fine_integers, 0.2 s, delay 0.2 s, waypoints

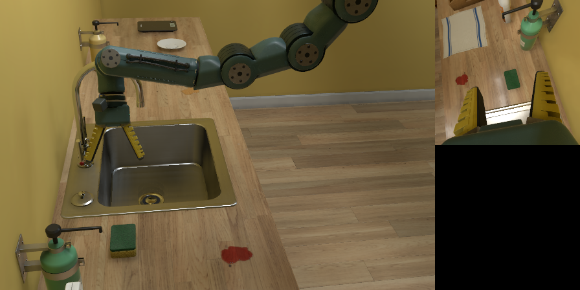R 549 67 1161, 0 52 -86, 100 0 0, 92. Base. Camera 458 1060 1822, -13 -84 -53, -99 14 2
54946,6698,116051,-19151,-19166,-5347,9190,0,0,0

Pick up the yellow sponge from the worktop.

54946,6698,114151,-19212,-19100,-5273,9192,0,0,0
